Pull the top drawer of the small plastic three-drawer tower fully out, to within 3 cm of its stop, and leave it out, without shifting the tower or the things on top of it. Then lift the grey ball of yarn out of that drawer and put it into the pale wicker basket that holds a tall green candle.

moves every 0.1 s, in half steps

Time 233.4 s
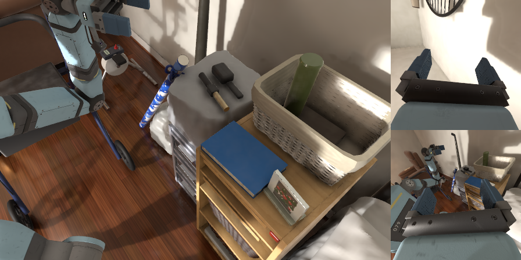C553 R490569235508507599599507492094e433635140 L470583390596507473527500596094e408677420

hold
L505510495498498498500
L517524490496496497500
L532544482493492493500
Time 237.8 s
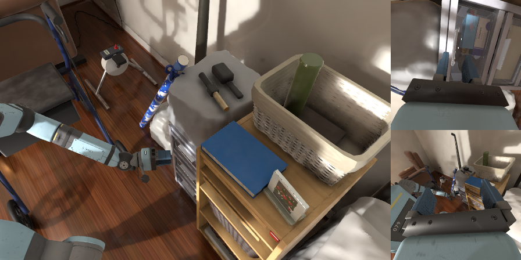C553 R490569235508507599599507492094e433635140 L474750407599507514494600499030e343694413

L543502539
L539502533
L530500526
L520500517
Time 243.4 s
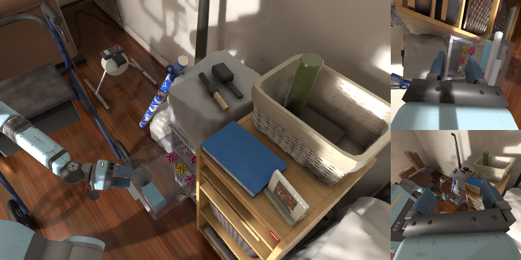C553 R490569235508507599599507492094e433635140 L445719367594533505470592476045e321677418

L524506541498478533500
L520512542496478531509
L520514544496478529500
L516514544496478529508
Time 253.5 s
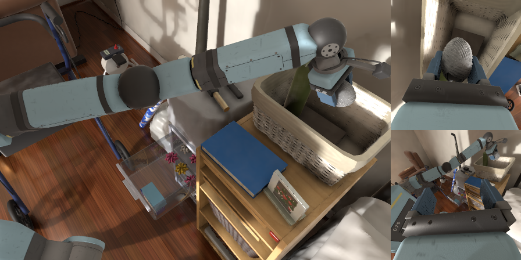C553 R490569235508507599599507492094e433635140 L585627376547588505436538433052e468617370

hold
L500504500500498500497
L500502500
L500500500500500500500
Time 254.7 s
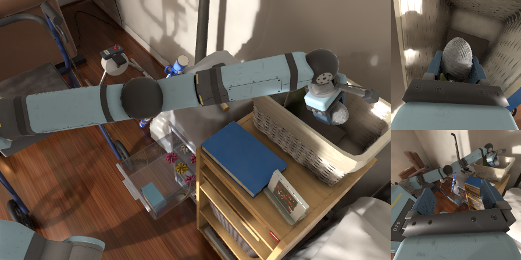C553 R490569235508507599599507492094e433635140 L589646376547588505436538433052e468624368

L502570502
L502558500
L500548500
L500536500
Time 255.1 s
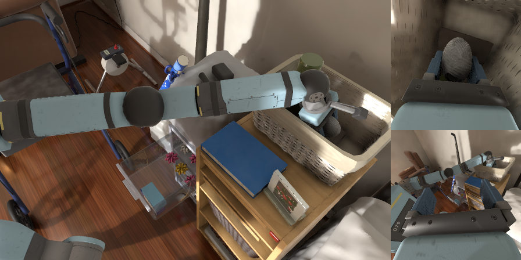C553 R490569235508507599599507492094e433635140 L589661376548588505437538433052e468631367

L500530500
L500516500
hold
hold
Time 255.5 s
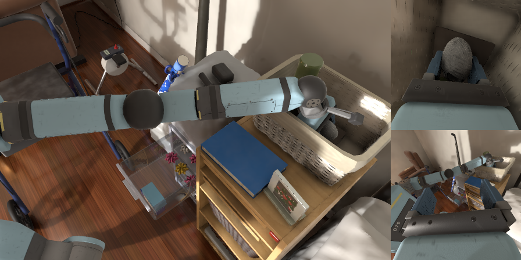C553 R490569235508507599599507492094e433635140 L589665376548588505437539433052e468633367

L500504500500500500540
L500504500500500500540
L500504500500500500540
L500502500500500500528
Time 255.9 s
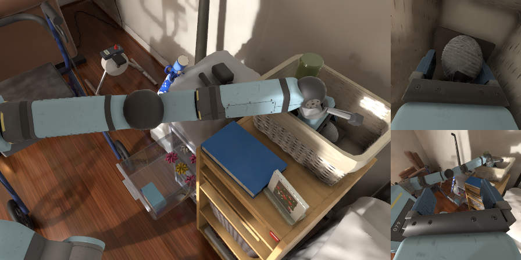C553 R490569235508507599599507492094e433635140 L589666376548588505437539433088e467633368

hold
hold
L500496500
L500480500
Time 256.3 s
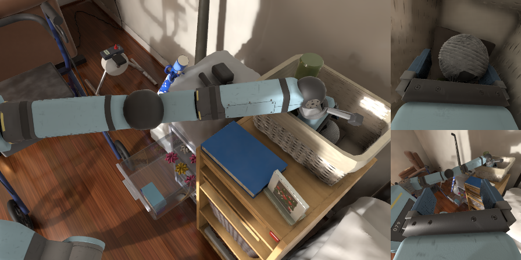C553 R490569235508507599599507492094e433635140 L589666376548588505437539433094e467633368

L500460500
L500438500
L498420500
L496408499
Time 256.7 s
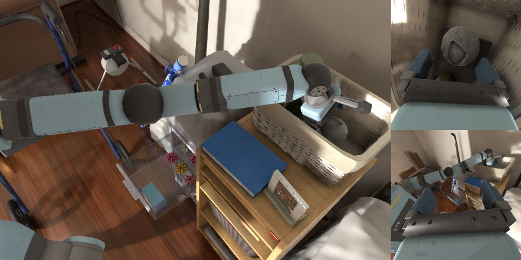C553 R490569235508507599599507492094e433635140 L589655377548588505437539433094e468627368

L490402497
L475404495
L459412495e488506548
L440428492e477526568
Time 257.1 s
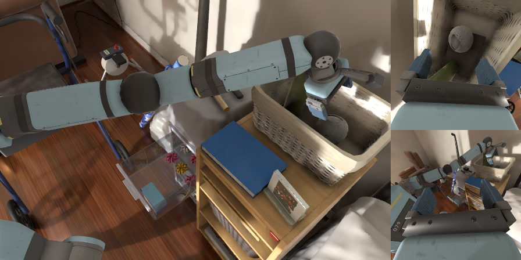C553 R490569235508507599599507492094e433635140 L584632376548587506437539433094e467624373

L424442488e471540572
L420452488
L426460490
L442470489
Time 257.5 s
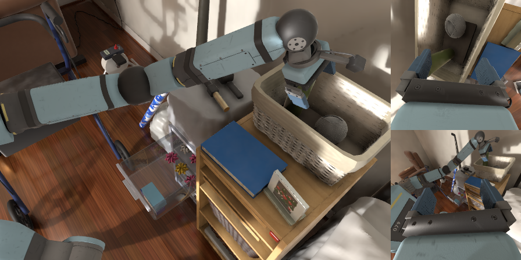C553 R490569235508507599599507492094e433635140 L567620373548587506437539433094e461631387

L463482493
L483494496
hold
L500500500
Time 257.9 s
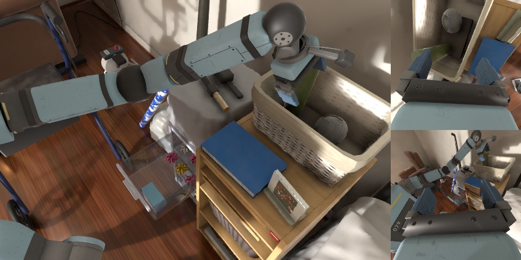C553 R490569235508507599599507492094e433635140 L562617372548588506437539433094e459633390

L500500500
hold
hold
hold
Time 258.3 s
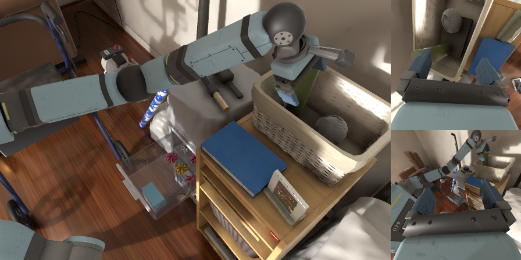C553 R490569235508507599599507492094e433635140 L562617372548588505437539433094e459633390

hold
hold
hold
hold
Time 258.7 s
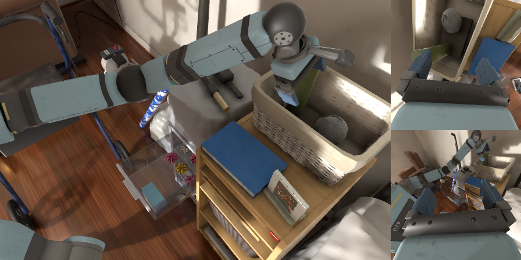C553 R490569235508507599599507492094e433635140 L562617372548588505437539433094e459633390

done
